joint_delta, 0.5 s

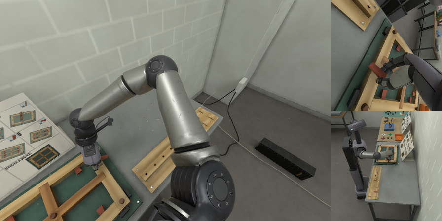R joints 122 39 44 105 -41 -56 -117, 434 -82 68, 32 6 -95, -81 54 -24, 16, tips 12 23 105, 20 51 105, 5 53 106, -9 36 47. Torso joints 775. Base. Head -56 48. Camera 94 -68 589, 37 -55 -74, -83 -56 0

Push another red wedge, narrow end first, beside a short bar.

R276331654172599238178485t500508497i499496499m500496499r500500500 B500500500
